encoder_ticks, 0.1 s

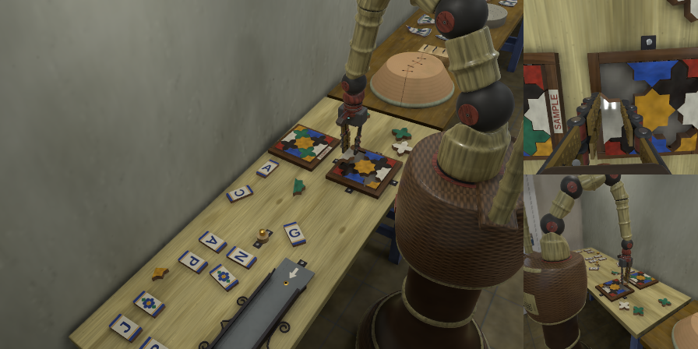R joints 40 31 30 108 -1 12 72, 377 -293 910, -1 0 -100, -93 35 1, 28. Torso joints 391. Base. Camera 251 1015 1963, 26 -70 -67, -96 -28 -8
2506,2403,2384,3276,2033,2182,2865,28,391,0,0,2048

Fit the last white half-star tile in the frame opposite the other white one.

2504,2410,2389,3273,2040,2170,2855,22,391,0,0,2048
